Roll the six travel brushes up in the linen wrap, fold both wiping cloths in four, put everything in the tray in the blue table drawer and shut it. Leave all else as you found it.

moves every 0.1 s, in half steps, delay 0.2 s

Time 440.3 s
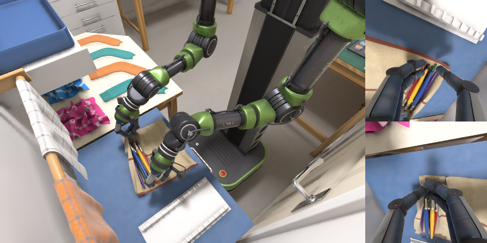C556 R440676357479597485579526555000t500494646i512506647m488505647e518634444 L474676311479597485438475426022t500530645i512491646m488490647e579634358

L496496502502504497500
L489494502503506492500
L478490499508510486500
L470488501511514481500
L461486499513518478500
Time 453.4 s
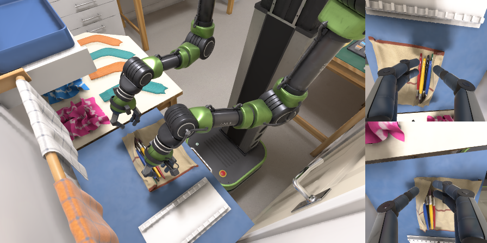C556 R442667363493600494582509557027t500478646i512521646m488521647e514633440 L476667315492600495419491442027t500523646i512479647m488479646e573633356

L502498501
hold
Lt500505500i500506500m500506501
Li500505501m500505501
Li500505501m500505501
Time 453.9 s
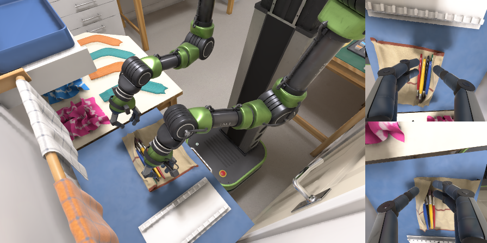C556 R442667363493600495582509557027t500478646i512521646m488521647e514633440 L476666314493600495419491442027t500523646i512479647m488479646e573633355

Li500506500m500507500
Li500507499m500507499
Li500506499m500506499
hold
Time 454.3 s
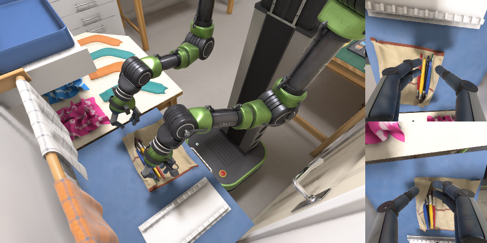C556 R442667363493600495582509557027t500478646i512521646m488521647e514633440 L476666314493600495419491442026t500527646i512484648m488484648e573633356

hold
hold
hold
L495500504501500498500
L487502508503500495500
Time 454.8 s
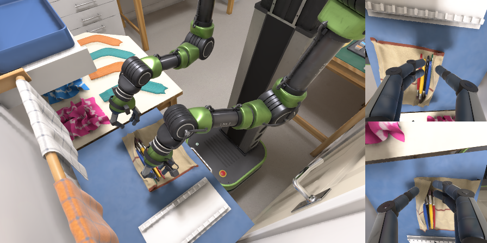C556 R442667363493600495582509557027t500478646i512521646m488521647e514633440 L476666314493600495419491442021t500527646i512490647m488490647e573633356

L477504515505500489500
L468506521508500486500
L460506525512500484500
L456506528512500484500
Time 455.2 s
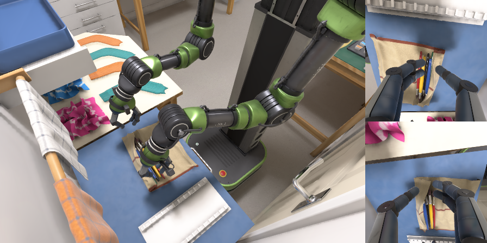C556 R442667363493600495582509557027t500478646i512521646m488521647e514633440 L472667317498600498419497442021t500527646i512490647m488490647e567632354

L456506528513500482500
L456508528513500482500
L456508528514500483500
L456510528512500484500
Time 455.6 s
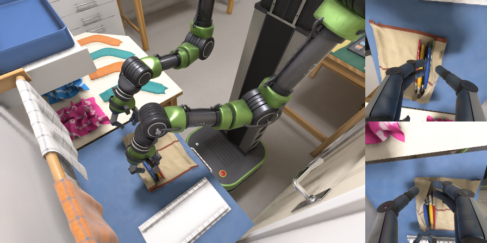C556 R441667363493600495582509557027t500478646i512521646m488521647e514633440 L465669321508600505419509442021t500527646i512490647m488490647e558629352

L460514525510500485500
L465522524508500489500
L476530517
L485536511
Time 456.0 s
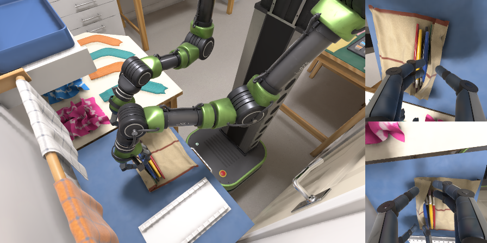C556 R441667363493600495582509557027t500478646i512521646m488521647e514633440 L457671326518598512421522443021t500527646i512490647m488490647e546624350

L492532504
L499524502
L500514500
hold
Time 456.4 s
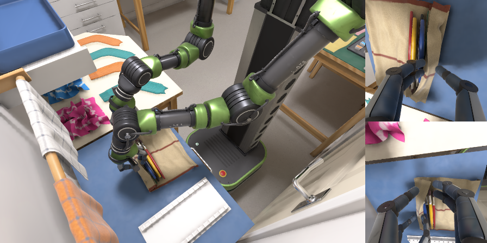C556 R441667363493600495582509557027t500478646i512521646m488521647e514633440 L454677328520597514421524443021t500527646i512490647m488490647e541622350

hold
hold
L503500500
L503502500
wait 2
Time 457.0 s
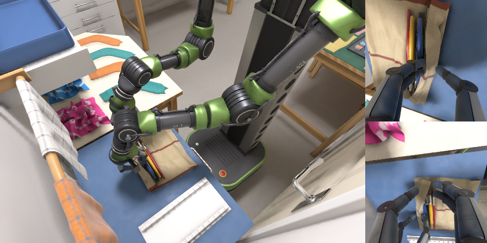C556 R441667363493600495582509557027t500478646i512521646m488521647e514633440 L454679327520597514421524443021t500527646i512490647m488490647e541622350

hold
Lt500496500
Lt500492501m500499500
hold
